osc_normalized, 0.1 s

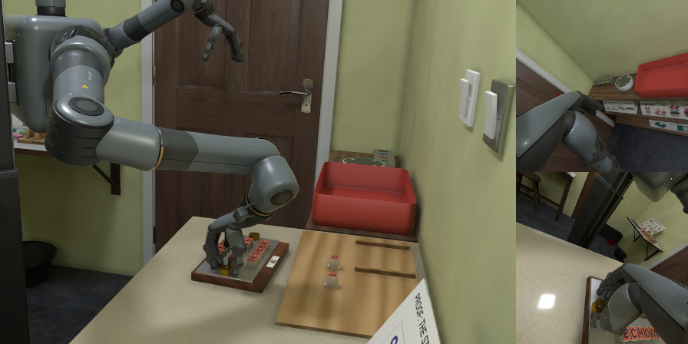R 259 -466 39, 0 -1 -100, -26 96 -1, 33, tips 17 23 124, 26 71 125, 6 74 125, -13 40 66. L 588 148 414, 0 0 -100, -100 0 0, 96, tips 17 13 122, 29 -106 123, 6 -107 125, -18 -107 121. Camera -251 -1318 506, 54 80 -26, 83 -55 5

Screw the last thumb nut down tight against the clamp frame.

[-0.001, 0.000, 0.000, -0.002, 0.004, 0.278, 0.33, 0.000, 0.000, 0.000, 0.000, 0.000, 0.000, 0.000, 0.000, 0.000, 0.000, 0.000, 0.000, 0.000, -0.001, 0.000, 0.000, 0.000, 0.000, -1.00, 0.000, 0.000, 0.000, 0.000, 0.000, 0.000, 0.000, 0.000, 0.000, 0.000, 0.000, 0.000]
